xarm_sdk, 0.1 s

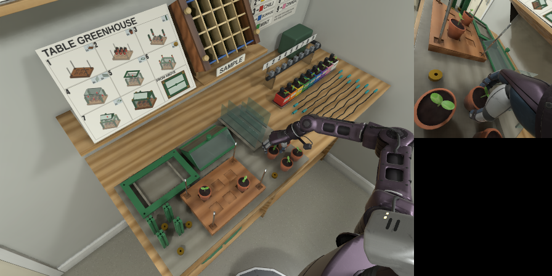R 466 -361 57, 0 0 -100, 71 71 0, 50, tips 12 8 104, 20 70 105, 5 70 105, -8 34 55, -18 33 50. Base. Camera 202 249 926, 45 -40 -80, -65 -76 2
arm.set_servo_cartesian([465.6, -361.2, 56.8, -179.8, 0.0, 135.1])
arm.set_gripper_position(525)
arm.move_thumb(12.5, 8.0, 104.4)
arm.move_index(20.1, 70.5, 105.3)
arm.move_middle(5.0, 70.3, 105.4)
arm.move_ring(-8.2, 33.8, 55.2)
arm.move_little(-17.9, 32.8, 50.1)
base.move(0.0, 0.0, 0.0)

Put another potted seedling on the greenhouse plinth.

arm.set_servo_cartesian([465.8, -361.5, 52.2, -179.8, 0.0, 135.0])
arm.set_gripper_position(434)
arm.move_thumb(12.5, 13.0, 104.4)
arm.move_index(20.1, 65.5, 105.3)
arm.move_middle(5.0, 65.4, 105.4)
arm.move_ring(-8.1, 33.8, 55.2)
arm.move_little(-17.8, 32.8, 50.2)
base.move(-0.2, -0.1, 0.0)
